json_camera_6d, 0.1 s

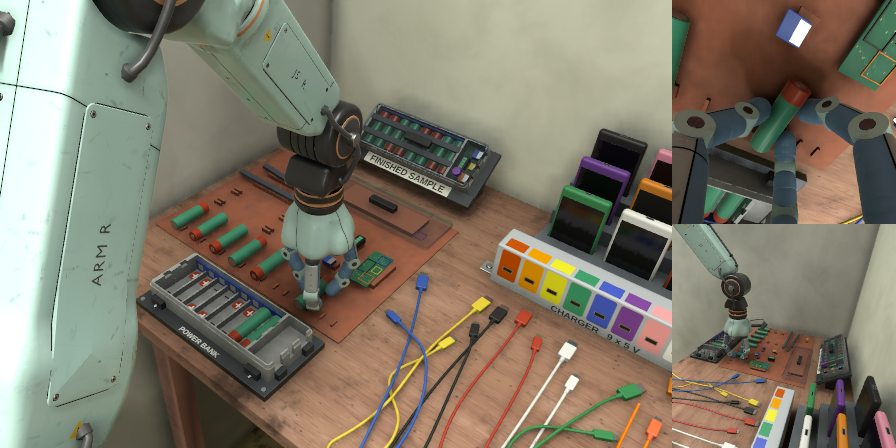R -25 90 840, -3 78 62, 78 41 -48, 23, tips 0 -20 147, 16 11 147, -16 11 147. Camera 608, 4 -78 -62
{"arm": {"position": [-0.025, 0.090, 0.840], "rotation": [0.630, -0.467, 0.621, 0.776, 0.409, -0.479], "gripper": 0.023, "thumb": [0.000, -0.020, 0.147], "index": [0.016, 0.011, 0.147], "middle": [-0.016, 0.011, 0.147]}}

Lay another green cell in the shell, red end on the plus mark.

{"arm": {"position": [-0.025, 0.089, 0.839], "rotation": [0.630, -0.467, 0.621, 0.776, 0.409, -0.479], "gripper": 0.005, "thumb": [0.000, -0.010, 0.143], "index": [0.006, 0.003, 0.141], "middle": [-0.006, 0.004, 0.141]}}
